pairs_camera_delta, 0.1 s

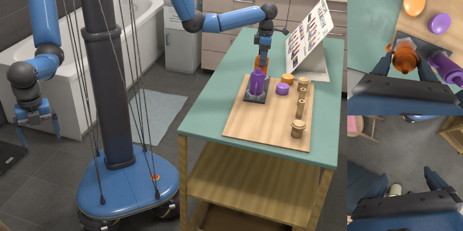R -415 68 1138, 2 81 58, 93 -23 29, 94. L 403 -256 1660, 2 81 58, -14 58 -80, 68. Base. Camera 886, -2 -81 -58

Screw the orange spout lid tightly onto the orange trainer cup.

R: position x=+0 y=+0 z=+0 | L: position x=+0 y=+0 z=+0 grip=-11 | base forward=+0 left=+0 turn_left=+0.0
